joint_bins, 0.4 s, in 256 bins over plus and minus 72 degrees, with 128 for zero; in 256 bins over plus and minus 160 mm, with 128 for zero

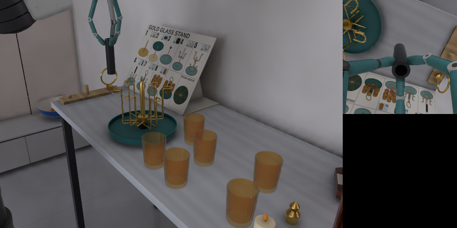R joints 119 41 -101 119 109 -86 26, 513 -112 262, 1 1 -100, 64 77 1, 22, tips 0 -16 199, 15 10 199, -16 10 199. Torso joints 312. Base. Camera -396 -708 482, 84 34 -41, 38 -92 1

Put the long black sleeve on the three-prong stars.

138 153 131 140 136 116 119 11 128 128 128 128 128 128 128 128 128 128 128 128 128
